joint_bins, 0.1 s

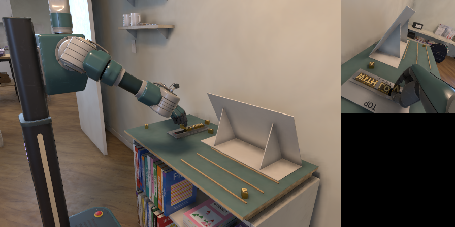R joints 55 25 -78 92 24 -113 157, 559 -113 117, 37 0 -93, -2 -100 0, 11, tips 15 28 124, 15 63 126, 7 45 63, -10 42 56, -22 41 51. Torso joints 653. Base. Camera -161 -1015 569, 55 77 -32, 81 -58 -1

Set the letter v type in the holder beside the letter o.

126 130 130 129 129 134 127 0 128 128 128 128 128 128 128 128 128 128 128 128 128 128 128 128 128 128 128
